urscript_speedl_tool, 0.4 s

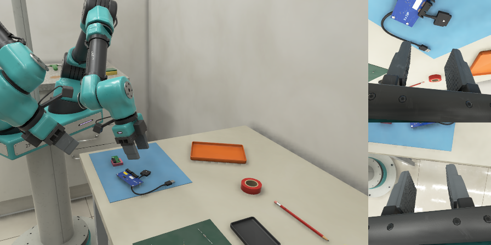R -285 345 689, 52 76 39, 67 -7 -74, 44. L -123 424 817, 30 95 1, 35 -12 93, 49. Camera 523, 2 37 93, 100 -4 0

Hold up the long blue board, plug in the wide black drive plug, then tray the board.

speedl(in_tool([0.000, 0.000, 0.000, 0.00, 0.00, 0.00]), a=5) # right
rq_move(135) # right
speedl(in_tool([-0.014, -0.071, 0.065, 0.20, 0.38, 0.58]), a=5) # left
rq_move(121) # left
